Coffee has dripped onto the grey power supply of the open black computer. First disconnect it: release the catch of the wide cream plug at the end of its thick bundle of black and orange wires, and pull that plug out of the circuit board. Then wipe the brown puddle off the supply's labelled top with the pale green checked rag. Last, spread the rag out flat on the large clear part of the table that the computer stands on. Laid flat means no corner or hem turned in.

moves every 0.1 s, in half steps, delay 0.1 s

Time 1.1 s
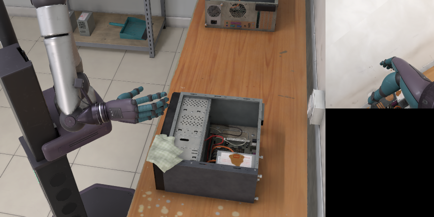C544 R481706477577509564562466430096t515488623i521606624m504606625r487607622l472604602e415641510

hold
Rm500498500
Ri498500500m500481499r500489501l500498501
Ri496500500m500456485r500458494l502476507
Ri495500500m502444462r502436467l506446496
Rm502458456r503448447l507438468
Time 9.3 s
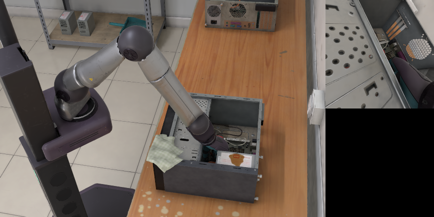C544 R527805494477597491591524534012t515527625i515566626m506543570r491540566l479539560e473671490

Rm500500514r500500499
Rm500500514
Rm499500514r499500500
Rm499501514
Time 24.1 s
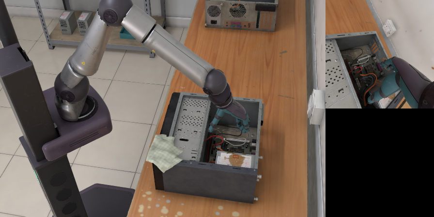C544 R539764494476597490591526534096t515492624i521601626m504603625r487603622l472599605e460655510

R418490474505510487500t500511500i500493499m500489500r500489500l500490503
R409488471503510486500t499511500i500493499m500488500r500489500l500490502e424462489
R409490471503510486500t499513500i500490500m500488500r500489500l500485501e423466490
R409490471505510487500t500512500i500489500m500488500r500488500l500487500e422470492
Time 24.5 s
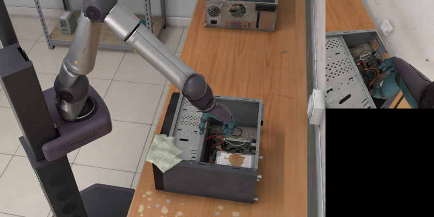C544 R526762490483598493594518529065t515508625i521589626m504587625r487588622l472586609e450650508

R409488471505512487500t500510500i500489500m500488500r500488500l500489500e423472490
R409488469505512487500t500509500i500489500m500488500r500488500l500495500e424476495
R409488469505512487500t500508500i500488500m500490500r500490500l500495500
R409490471505510487500t501508498i500494499m500497499r500494500l500498500
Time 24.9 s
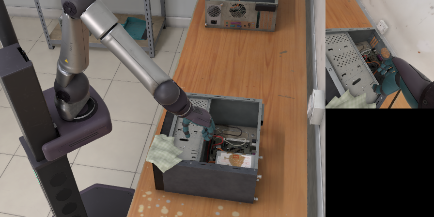C544 R513761486490599496597511524040t515520625i521576626m504574625r487575622l472573609e436645506

R409490471505510487500t500502500i500496500m500497500r500497500l500498500
R414492473505510487500t501509498i500494499m500497499
R437494480t502522493i500487497m500492498
Rt500505499i500497499m500498500
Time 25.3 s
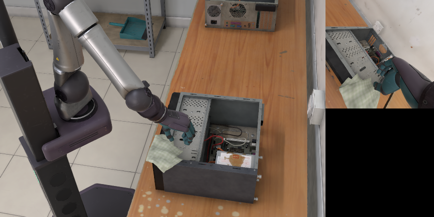C544 R497759481499600500599501517023t515529624i521566625m504568625r487569622l472571609e424642508

R491498497t499492502i500504501m500502501
R498500499500500500500
hold
hold
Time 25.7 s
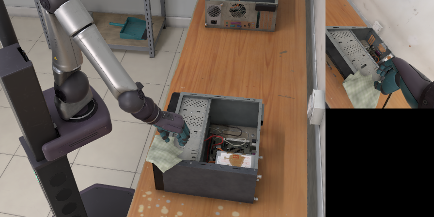C544 R494758480500600500599500516025t515527624i521567625m504568625r487569622l472571609e422642509

hold
R494506494499514502500
R489510490499530502500
R484512486501540503500
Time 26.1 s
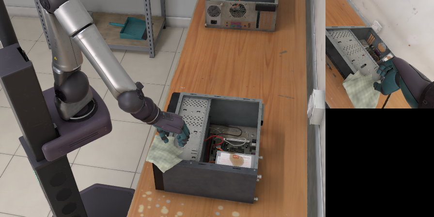C544 R494759479500600500599500513027t515526624i521568625m504568625r487569622l472571609e422642509

R484512486501544503500
R484512484501544503500
R484512484499544502500
R484514486499542504500
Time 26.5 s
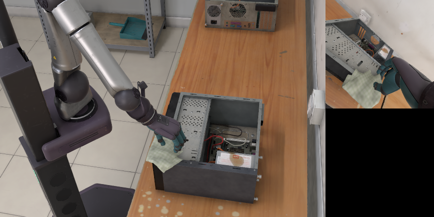C544 R491761477498600501599502487027t515526624i521568625m504568625r487569622l472571609e420641511

R484514486499542504500
R484514486501544504500
R484514484501544503500
R484518484501542503500
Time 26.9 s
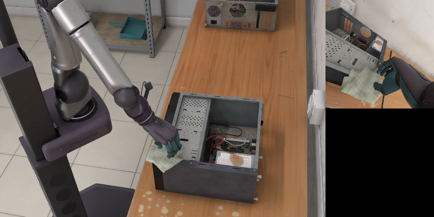C544 R489763475497600502594504466027t515526624i521568625m504568625r487569622l472571609e419641512

R486524487499538502500
R489526490499528504500e517502481
R493524496e510504463
R494522498
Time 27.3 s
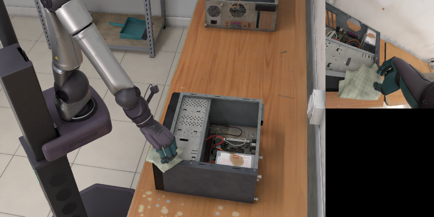C544 R486767473496600503583505444027t515526624i521568625m504568625r487569622l472571609e421642511

R498520499
R500516500501500498500
R502510501
hold
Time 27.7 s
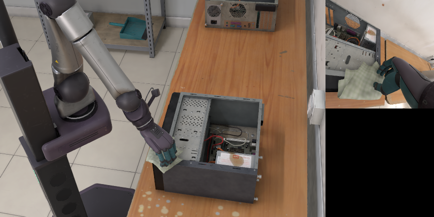C544 R486770472495600503582506443027t515526624i521568625m504568625r487569622l472571609e422642504

hold
hold
hold
hold
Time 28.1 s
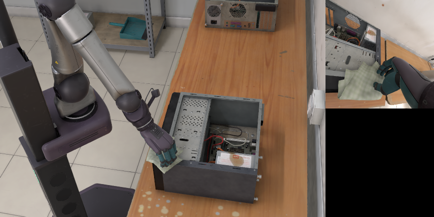C544 R486771472496600503582505443027t515526624i521568625m504568625r487569622l472571609e422642502

R500502500
hold
hold
hold
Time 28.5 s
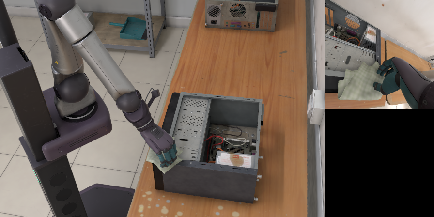C544 R486771472496600503582505443027t515526624i521567625m504568625r487569622l472571609e422643502

Rt500506500i500495500m500495500r500494500l500495500
hold
Ri500495500m500495500r500494500l500495500
Rt500504500i500495500m500495500r500494500l500495500
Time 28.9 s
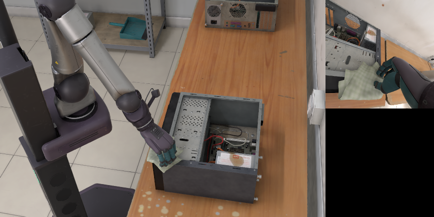C544 R486771472496600503582505443018t515531624i521563625m504564625r487564622l472566609e422643502

Rt500504500i500495500m500495500r500494500l500495500
Rt500504500i500495500m500495500r500494500l500495500
Rt500505500i500495500m500495500r500494500l501494500
Rt500505500i500495500m500495500r500494500l501494500
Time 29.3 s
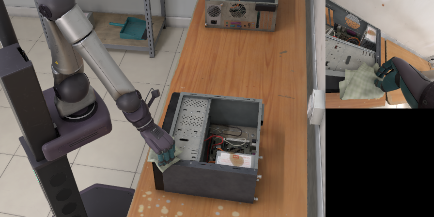C544 R486771472496600503582505443008t515535624i521557625m504558625r487557622l472561609e422643502

Rt500505500i500495500m500495500r500494499l500494500
Rt500505500i500495500m500495500r500494499l500495500
Rt500506500i500494500m500495500r500495500l500495500
Rt500507500i500494499m500494500l500495500
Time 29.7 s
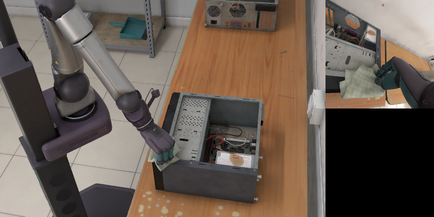C544 R486771472496600503582505443000t515538625i521553626m504553626r487550621l472554609e422643502

Ri500496499m500498499
Rt501510497i500493498m500497499
Rt501517495i499490497m500494498
hold
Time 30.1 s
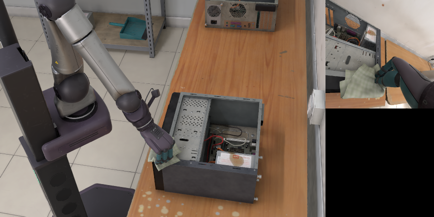C544 R486771472496600503582505443000t515539626i522552626m504551626r487547622l472549609e422643502

hold
hold
hold
R501470504494500492500
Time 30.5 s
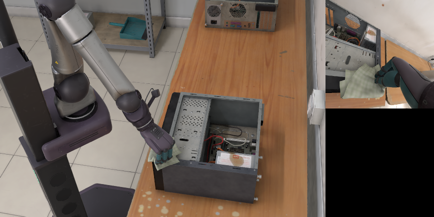C544 R486771472496600503582505443000t515538626i521551626m503549626r487547622l472549609e422643502

R502438507488500481500
R503410510483500475500
R501410509483500475500
R502436507489500483500
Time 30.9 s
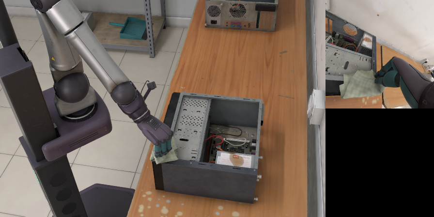C544 R487763473504600497582495443000t515539626i521551626m503549627r487547622l472549609e415641511

R502468505
R502490501499500496500
hold
hold
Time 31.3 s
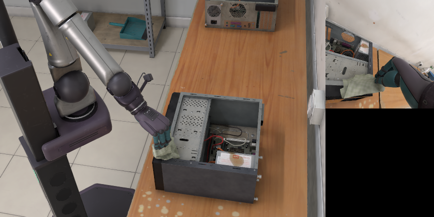C544 R487755474511599492581486443000t515539626i521551626m503549627r487547622l472549609e408641521

hold
hold
hold
hold
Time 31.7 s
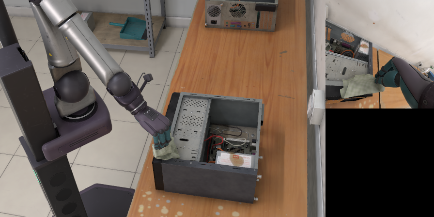C544 R487755474511599492581486443000t515539626i521551626m503549627r487547622l472549609e408641521

hold
hold
hold
R506476500
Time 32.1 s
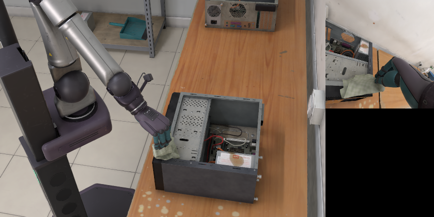C544 R487755474511599492581486443000t515539626i521551626m503549627r487547622l472549609e408641521

R513450505
R521426507498498499500e479514598
R526416511497496497500e480520601
R534412512496490492500
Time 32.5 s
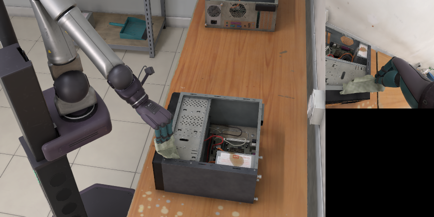C544 R489747474512599492581486444000t515539626i521551626m503549627r487547622l472549609e406642529

R540412512493482485500
R542420508490476480500
R538438507491476478500
R535454503491478478500e459494441
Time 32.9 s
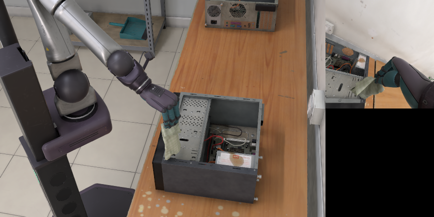C544 R496732476521597489585476453000t515539626i521551626m503549627r487547622l472549609e400644537

R531466502492480480500e464494437
R527470501491480482500e468496434
R525472502493480485500e475498443
R523474501493482485500e483500456
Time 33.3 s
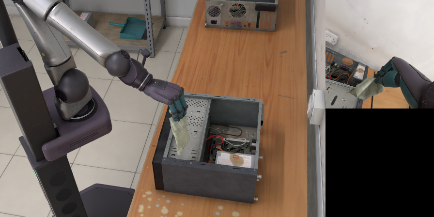C544 R502726477534593488587464465000t515539626i521551626m503549627r487547622l472549609e393643527

R517480500493488489500e493500477
R509488499496494492500e497500490
hold
hold
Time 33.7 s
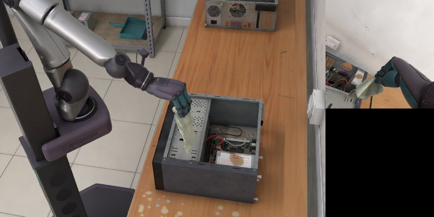C544 R505723477540591487586458472000t515539626i521551626m503549627r487547622l472549609e391643522

R500500500
hold
hold
hold
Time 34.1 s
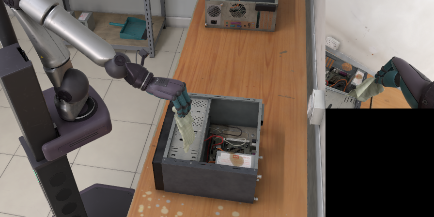C544 R505723477541591487586458473000t515539626i521551626m503549627r487547622l472549609e391643522

hold
hold
hold
hold
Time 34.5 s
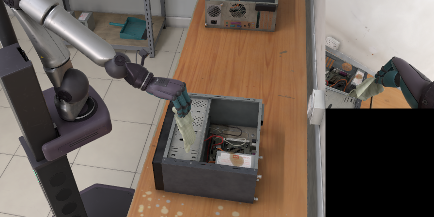C544 R505723477541591487586458472000t515539626i521551626m503549627r487547622l472549609e391643522

hold
hold
R503502499
R516512497
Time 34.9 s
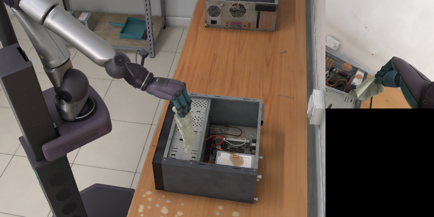C544 R505723477541591487586458472000t515539626i521551626m503549627r487547622l472549609e391643522

R534526493499498497500
R548536489
R558544484498498495500
R570554482498498493500
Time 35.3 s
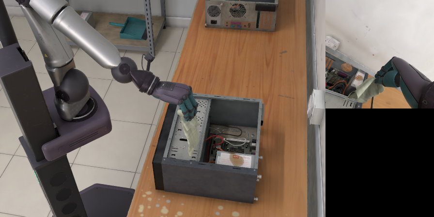C544 R509726476541590487586457473000t515539626i521551626m503549627r487547622l472549609e400642521

R576562482498498493500
R576566482
R572564482
R564564486499500497500e613520471
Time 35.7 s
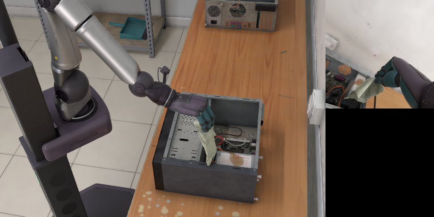C544 R522736473544589487585454475000t515538626i521551626m503549627r487547622l472549609e419641512

R560560487e612526488
R556558490e609530503
R554552489e600534509
R553550488e591536512
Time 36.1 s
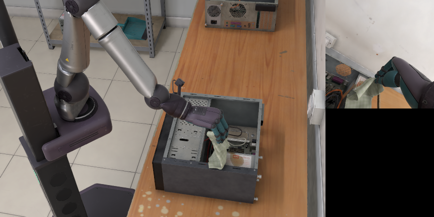C544 R534748471545588487585453475000t515538626i521551626m503549627r487547622l472549609e438645508

R550544490e584538514
R550542490e579540516
R550540490e578542520
R551540488e575544522
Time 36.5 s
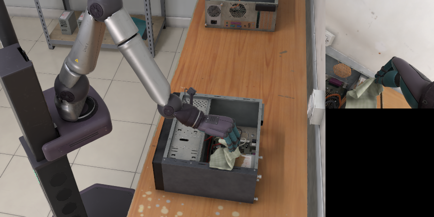C544 R543755469545588487585453475000t515538626i521551626m503549627r487547622l472549609e452651510

R551536488e571546522
R551530488e562544523
R550522490e555542525
R548514489e547540524
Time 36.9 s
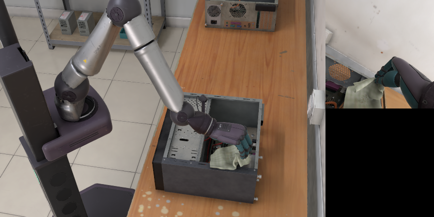C544 R552762467545588487585453475000t515538626i521551626m503549627r487547622l472549609e465659514

R548508489e540536524
R548504489e536534525
R546494490e528528518
R543482492
